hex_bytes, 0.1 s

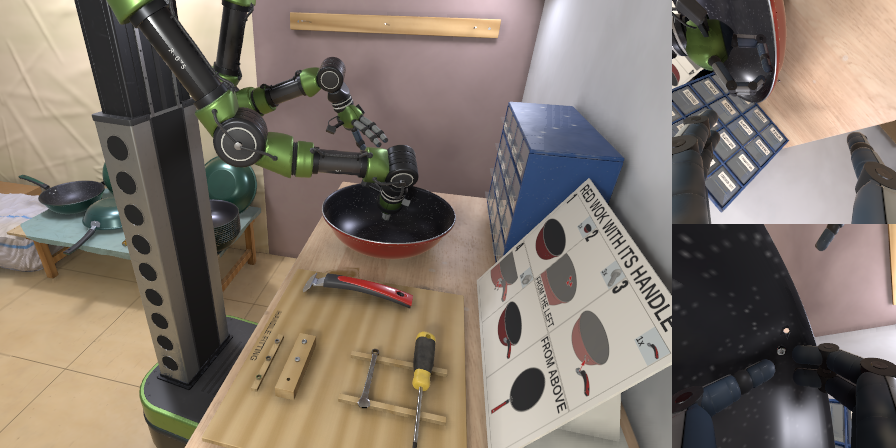R 173 496 1042, 23 41 88, 35 -88 32, 15, tips 0 -17 129, 12 16 131, -12 15 130. L 115 402 1153, 60 67 -44, -13 62 77, 126, tips 0 75 145, 12 -74 147, -12 -74 147. Base. Camera 1439, 1 49 87, 100 -2 0

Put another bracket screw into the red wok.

81481F6ED80680B7FEDDA800800800800800800800800800800800800800800800000800800800800800800800800800800800800
